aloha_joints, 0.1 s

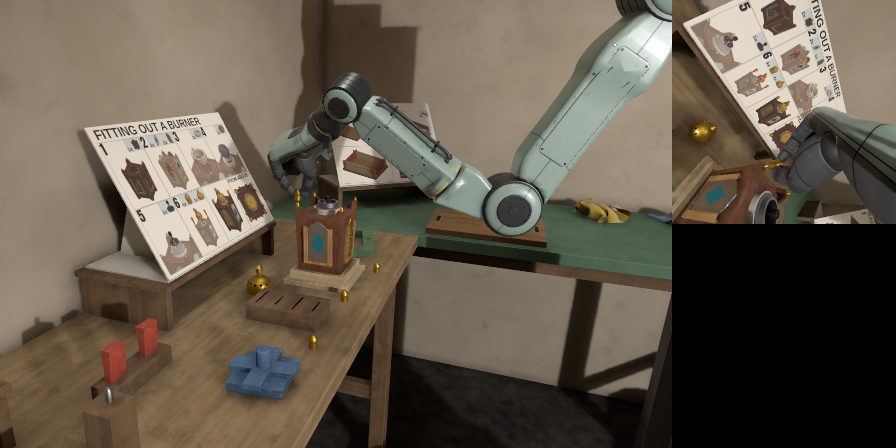R joints -11 23 104 -33 -87 -6, 696 -6 217, 6 -50 -86, 100 -4 9, 1, tips 20 42 148, 22 70 150, 9 54 76, -13 51 68. Torso joints 663. Base. Camera 307 937 455, 29 -91 -30, -95 -31 2
[-0.200, 0.400, 1.822, -0.574, -1.520, -0.105, 0.01, 0.020, 0.042, 0.148, 0.022, 0.070, 0.150, 0.009, 0.054, 0.076, -0.013, 0.051, 0.068, 0.663, 0.000, 0.000, 0.000]

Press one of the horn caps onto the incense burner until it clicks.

[-0.199, 0.394, 1.821, -0.574, -1.505, -0.096, 0.00, 0.024, 0.071, 0.136, 0.027, 0.043, 0.138, 0.009, 0.054, 0.075, -0.014, 0.051, 0.068, 0.663, 0.000, 0.000, 0.000]
